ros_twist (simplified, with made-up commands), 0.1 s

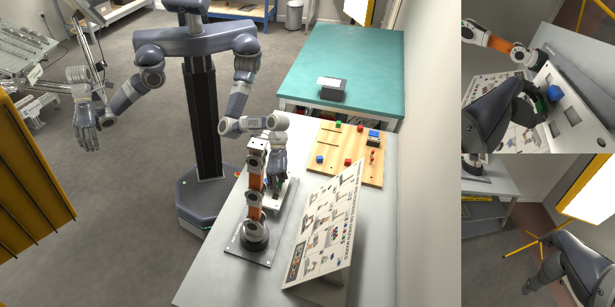R 348 -438 258, 0 0 -100, 100 0 0, 96, tips 15 -12 123, 21 106 124, 4 106 125, -13 107 122, -28 104 102. L 581 221 95, 21 27 -94, -82 57 -2, 28, tips 16 -25 125, 24 -69 125, 6 -68 126, -10 -43 56, -22 -42 51. Base. Camera 1328 -74 972, -73 11 -67, 18 98 -3

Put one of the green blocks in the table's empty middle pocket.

right_twist: {linear: {x: 0.000, y: 0.000, z: 0.000}, angular: {x: 0.00, y: 0.00, z: 0.00}}
right_gripper: {position: 0.096}
right_thumb: {thumb_x: 0.000, thumb_y: 0.000, thumb_z: 0.000}
right_index: {index_x: 0.000, index_y: 0.000, index_z: 0.000}
right_middle: {middle_x: 0.000, middle_y: 0.000, middle_z: 0.000}
right_ring: {ring_x: 0.000, ring_y: 0.000, ring_z: 0.000}
right_little: {little_x: 0.000, little_y: 0.000, little_z: 0.000}
left_twist: {linear: {x: -0.002, y: 0.003, z: 0.012}, angular: {x: 0.00, y: 0.00, z: 0.00}}
left_gripper: {position: 0.039}
left_thumb: {thumb_x: 0.000, thumb_y: 0.009, thumb_z: -0.005}
left_index: {index_x: 0.000, index_y: 0.000, index_z: 0.000}
left_middle: {middle_x: 0.000, middle_y: -0.013, middle_z: -0.005}
left_ring: {ring_x: 0.000, ring_y: 0.011, ring_z: 0.022}
left_little: {little_x: -0.002, little_y: 0.007, little_z: 0.023}
cmd_vel: {linear: {x: 0.000, y: 0.000}, angular: {z: 0.00}}
